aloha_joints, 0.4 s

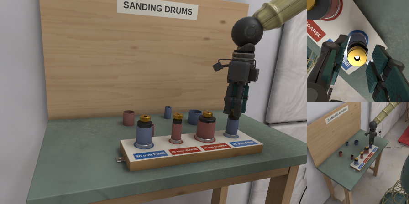R joints 163 53 -3 131 -73 -51 29, 511 -420 985, 0 0 -100, 18 -98 0, 40. Torso joints 672. Camera 198 245 1180, 69 -67 -27, -68 -73 5
[2.845, 0.920, -0.046, 2.283, -1.274, -0.896, 0.511, 0.36, 0.672]

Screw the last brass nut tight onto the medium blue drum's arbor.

[2.852, 1.026, 0.007, 2.284, -1.335, -1.004, -0.317, 0.36, 0.671]
